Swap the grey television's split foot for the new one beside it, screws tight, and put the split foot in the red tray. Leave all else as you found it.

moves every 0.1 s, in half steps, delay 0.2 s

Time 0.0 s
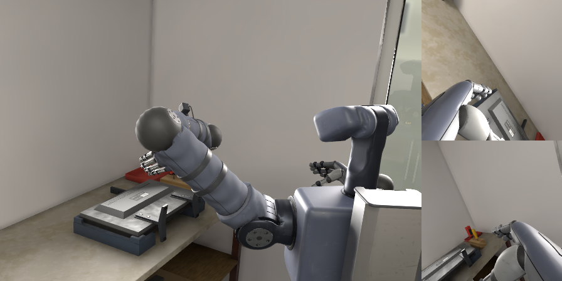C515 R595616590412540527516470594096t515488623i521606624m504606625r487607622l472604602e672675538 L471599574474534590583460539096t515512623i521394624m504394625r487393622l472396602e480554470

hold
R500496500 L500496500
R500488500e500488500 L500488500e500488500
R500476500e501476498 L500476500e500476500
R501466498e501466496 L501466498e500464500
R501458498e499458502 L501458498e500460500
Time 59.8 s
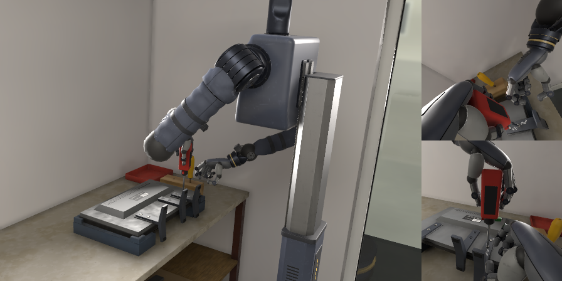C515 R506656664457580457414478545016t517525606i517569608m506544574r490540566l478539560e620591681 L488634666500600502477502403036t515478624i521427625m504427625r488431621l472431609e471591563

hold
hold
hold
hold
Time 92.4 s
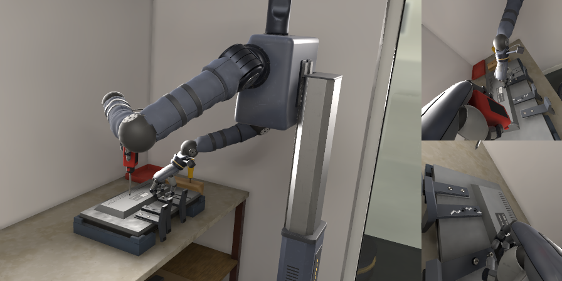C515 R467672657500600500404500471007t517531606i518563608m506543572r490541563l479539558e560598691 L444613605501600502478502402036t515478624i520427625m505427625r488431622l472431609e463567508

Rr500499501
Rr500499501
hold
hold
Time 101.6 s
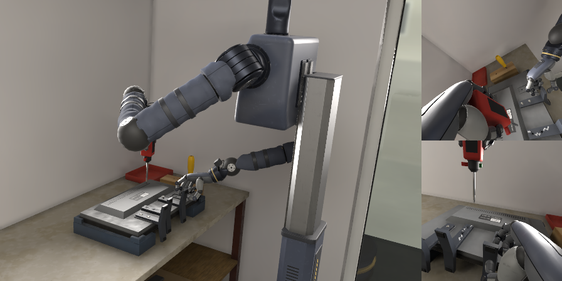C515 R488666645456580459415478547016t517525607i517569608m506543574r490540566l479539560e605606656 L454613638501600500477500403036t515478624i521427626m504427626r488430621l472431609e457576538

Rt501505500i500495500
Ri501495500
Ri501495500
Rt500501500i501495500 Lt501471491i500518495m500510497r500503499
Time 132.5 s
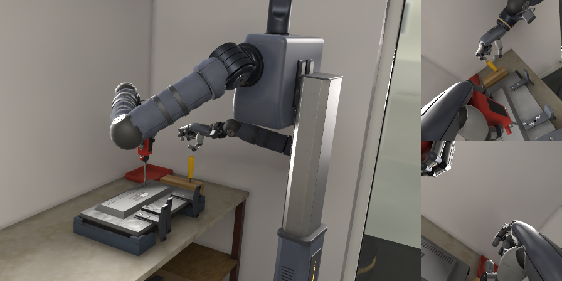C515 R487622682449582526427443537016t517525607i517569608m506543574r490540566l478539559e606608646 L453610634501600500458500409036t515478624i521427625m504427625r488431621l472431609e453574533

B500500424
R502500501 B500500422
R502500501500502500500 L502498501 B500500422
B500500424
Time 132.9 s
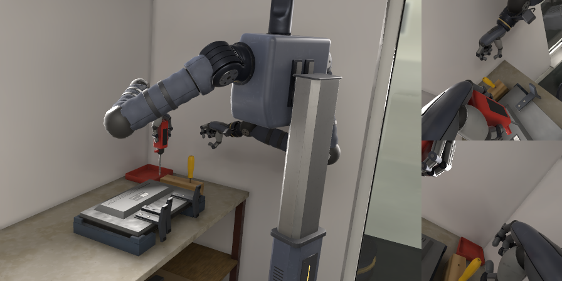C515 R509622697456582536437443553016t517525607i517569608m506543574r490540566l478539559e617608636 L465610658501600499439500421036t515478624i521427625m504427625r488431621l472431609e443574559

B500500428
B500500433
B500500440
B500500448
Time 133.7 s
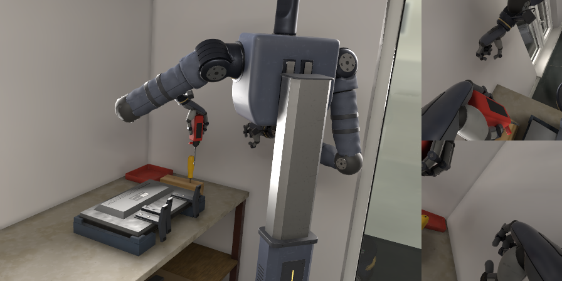C515 R553622711473582550462443572016t517525607i517569608m506543574r490540566l478539559e630608612 L497610690501600499414500449036t515478624i521427625m504427625r488431621l472431609e440574609

R496500499501498498500
hold
R500500500500500500500
hold
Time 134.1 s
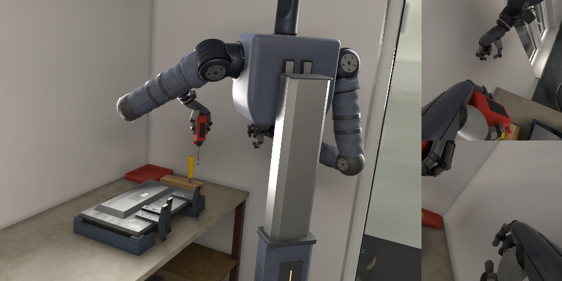C515 R555622711474582551463443573016t517525607i517569608m506543574r490540566l478539559e631608609 L499610691501600499412500452036t515478624i521427625m504427625r488431621l472431609e441574614

hold
L489498515500492500500
L474498533500482500500
L464496551500474500500
L459496558500470500500
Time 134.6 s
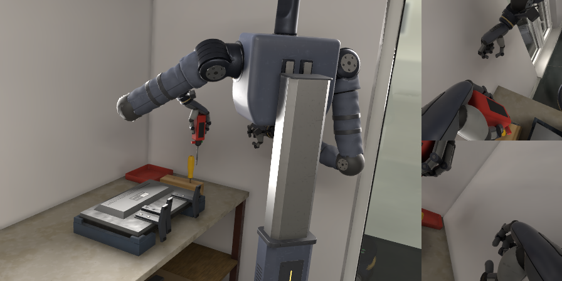C515 R555622711474582551463443573016t517525607i517569608m506543574r490540566l478539559e630608610 L497610694501600499415500448036t515478624i521427625m504427625r488431621l472431609e441574614

L456498563502466501500
L456502563502466501500
L456514561500468500500
L455530559502468501500
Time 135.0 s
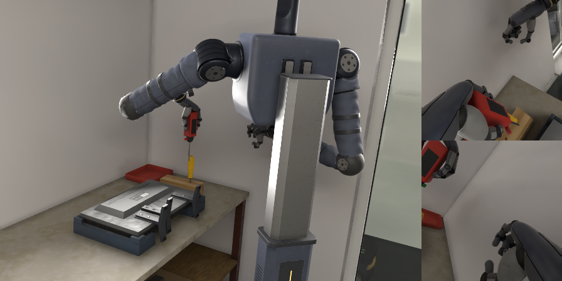C515 R555622711474582551463443573016t517525607i517569608m506543574r490540566l478539559e630608610 L488610707501600499429500429036t515478624i521427625m504427625r488431621l472431609e442574618

L461552554502470501500
L465568547502474501500
L472578539502480501500
L477578532502482501500
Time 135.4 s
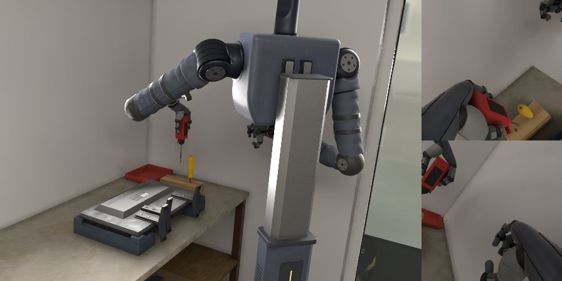C515 R555622711474582551463443573016t517525607i517569608m506543574r490540566l478539559e630608610 L479619719502600499447500415036t515478624i521427625m504427625r488431621l472431609e446576623

L483566524502486501500
L488548517501490503500
L493526508501494503500
hold
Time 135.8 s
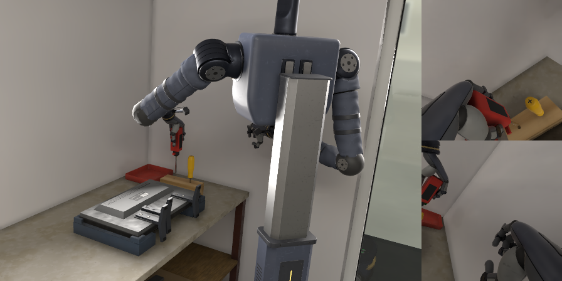C515 R555622711474582551463443573016t517525607i517569608m506543574r490540566l478539559e630608610 L474633726502600500457501410036t515478624i521427625m504427625r488431621l472431609e452580626

L500498500500500500500
hold
hold
hold
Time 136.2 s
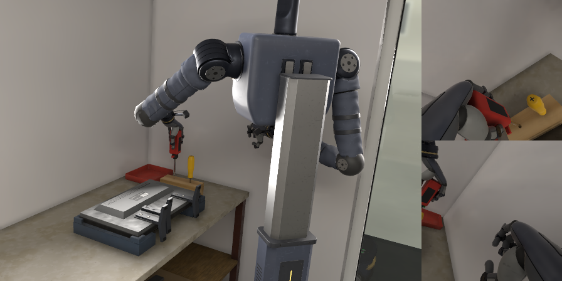C515 R555622711474582551463443573016t517525607i517569608m506543574r490540566l478539559e630608610 L473637727501600500460501408036t515478624i521427625m504427625r488431621l472431609e454581627

hold
L503496499
L504496501
hold
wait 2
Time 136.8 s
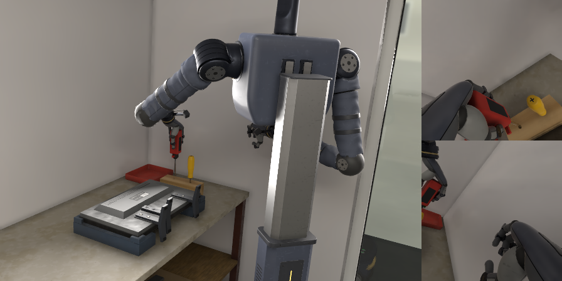C515 R555622711474582551463443573016t517525607i517569608m506543574r490540566l478539559e630608610 L474637727501600500460500409036t515478624i521427625m504427625r488431621l472431609e454581627

L501510496503504503500
L503526492504506506500
L503538492
L501540498
L500542500
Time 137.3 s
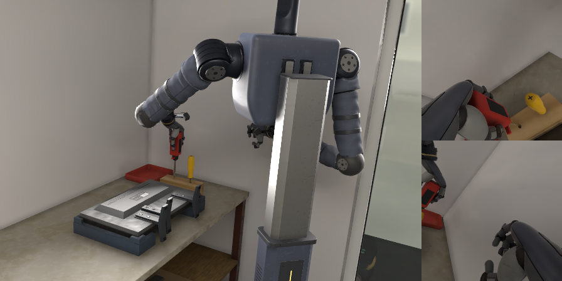C515 R555622711474582551463443573016t517525607i517569608m506543574r490540566l478539559e630608610 L474639727500600501458501409036t515478624i521427625m504427625r488431621l472431609e454582627

L500542500
L501536498
L501528498
L500520500
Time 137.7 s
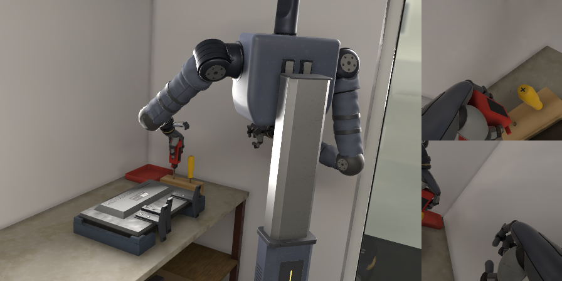C515 R555622711474582551463443573016t517525607i517569608m506543574r490540566l478539559e630608610 L474650726499600502457501410036t515478624i521427625m504427625r488431620l472431609e458585628

L502512501
L500504500
hold
L500498500
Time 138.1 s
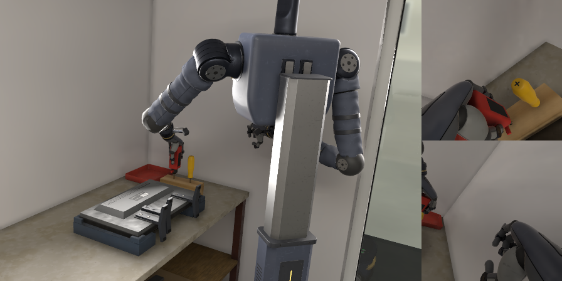C515 R555622711474582551463443573016t517525607i517569608m506543574r490540566l478539559e630608610 L474655726499600502457501410036t515478624i521427625m504427625r488431620l472431609e460586628

hold
L500498500t500478494i500513497m500507498r500503499
Lt500493499i500504500m500502500r500501500
Lt500501500i500499500m500499500r500499500l500499500
L501498498t500502500i500498500m500498500r500498500l500497500
Lt500503500i500497500m500497500r500497500l500496500
Lt500503500i500496500m500496500r500496500l500495500
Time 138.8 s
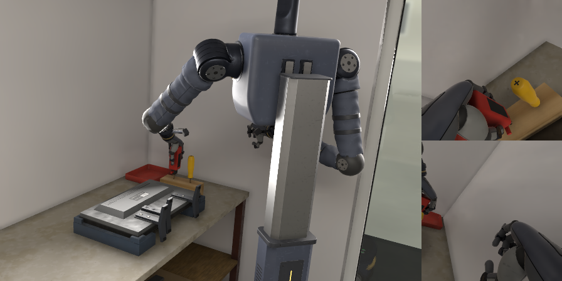C515 R555622711474582551463443573016t517525607i517569608m506543574r490540566l478539559e630608610 L474655726499600502457501410040t515480624i521425626m504426626r487430621l472430609e460586629

Lt500511500i500489500m500489500r500487501l500484500
Lt500512500i500489500m500489500r500486501l501485500
Li500493500r500489500
Lt500504500
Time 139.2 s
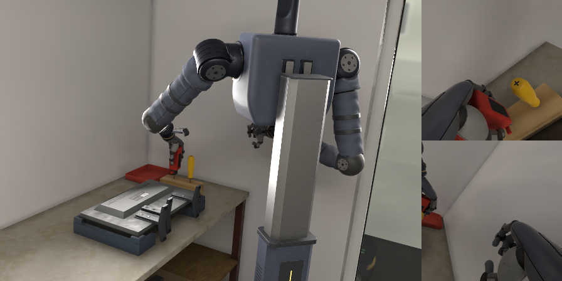C515 R555622711474582551463443573016t517525607i517569608m506543574r490540566l478539559e630608610 L474655726499600502457501410050t515485624i521420626m504420626r487423621l472422610e460586628

L500500500t500501500l500498500
hold
hold
hold
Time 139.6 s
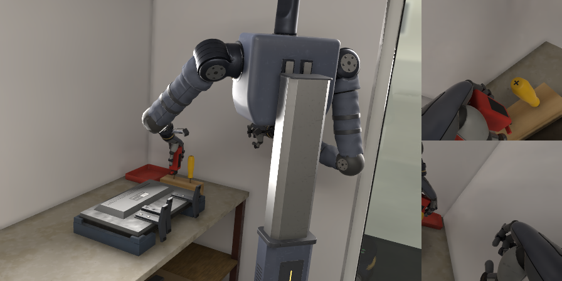C515 R555622711474582551463443573016t517525607i517569608m506543574r490540566l478539559e630608610 L474655726499600502457501410067t515494624i521413626m504413626r487413621l473410609e460586628

L500472500
L500442500
L500418500
L501406496
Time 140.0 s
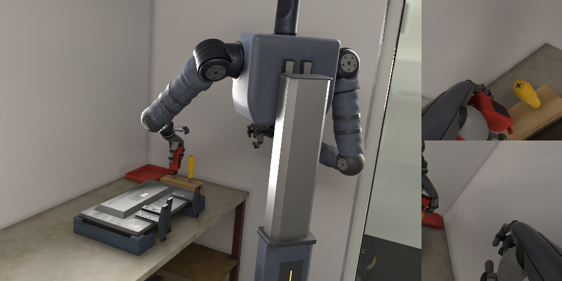C515 R555622711474582551463443573016t517525607i517569608m506543574r490540566l478539559e630608610 L474651726499600502457501410067t515494624i521413626m504412626r487412621l473412609e459586628

L505406485505494497500e457476471
L508416469512488496500
L510436453518482496500
L513454443523478495500
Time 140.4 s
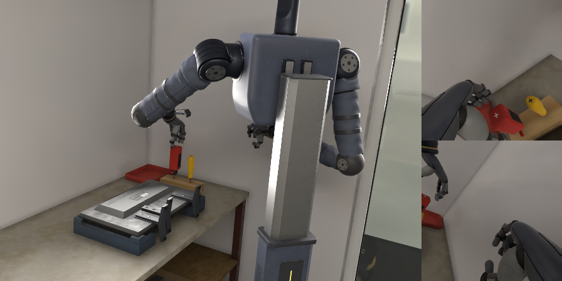C515 R555622711474582551463443573016t517525607i517569608m506543574r490540566l478539559e630608610 L474634725499600504459503409067t515494624i521413626m504412626r487412621l473412609e452581624

L516462440525478494500
L516466440527478494500
L515478442525478496500
L515490442525476496500
